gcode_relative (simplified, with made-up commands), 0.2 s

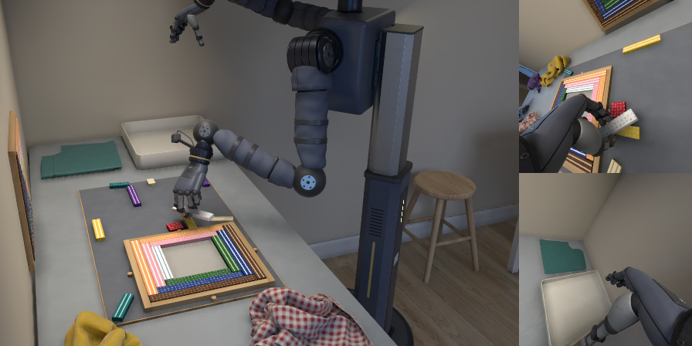R 622 5 430, 0 0 -100, 100 0 0, 96, tips 15 -12 123, 21 106 124, 4 106 125, -13 107 122, -28 104 102. L 318 447 63, -6 -15 -99, -8 -98 15, 21, tips 15 -28 124, 24 -64 126, 7 -64 125, -10 -40 63, -22 -39 57. Base. Camera -516 1609 804, 43 -81 -40, -88 -47 1

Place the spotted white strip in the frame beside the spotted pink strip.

T2 G91 G1 X-9.6 Y17.6 Z-0.1 A-1.7 B0.8 C8.2 S6.1
